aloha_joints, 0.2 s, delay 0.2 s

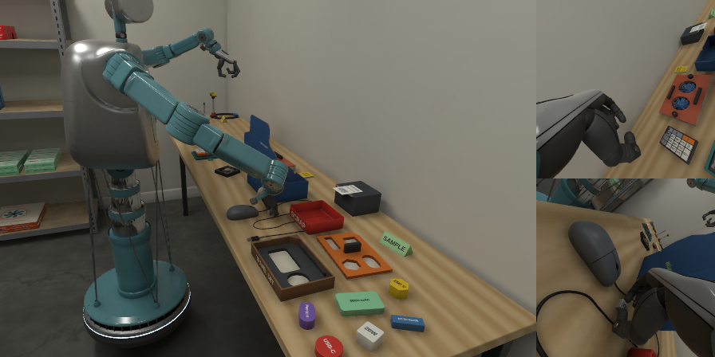R joints 59 58 -83 48 142 -63 -136, 476 -444 804, 32 5 -95, -5 100 3, 6, tips 18 31 106, 18 61 107, 6 44 73. L joints 94 64 -66 105 82 -75 20, 521 299 1162, 3 -1 -100, -94 35 -3, 12, tips 18 -28 106, 17 -66 108, 7 -43 74. Torso joints 342. Base. Camera 76 -1428 1358, 33 86 -38, 94 -35 3
[1.635, 1.121, -1.147, 1.833, 1.424, -1.314, 0.353, 0.12, 0.018, -0.028, 0.106, 0.017, -0.066, 0.108, 0.007, -0.043, 0.074, 1.024, 1.011, -1.452, 0.839, 2.474, -1.091, -2.374, 0.06, 0.018, 0.031, 0.106, 0.018, 0.061, 0.107, 0.006, 0.044, 0.073, 0.342, 0.000, 0.000, 0.000]

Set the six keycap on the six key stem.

[1.635, 1.122, -1.147, 1.834, 1.424, -1.315, 0.354, 0.12, 0.018, -0.028, 0.107, 0.018, -0.065, 0.108, 0.007, -0.043, 0.074, 1.033, 1.056, -1.450, 0.911, 2.463, -1.078, -2.344, 0.00, 0.018, 0.036, 0.104, 0.019, 0.055, 0.105, 0.006, 0.044, 0.069, 0.342, 0.000, 0.000, 0.000]
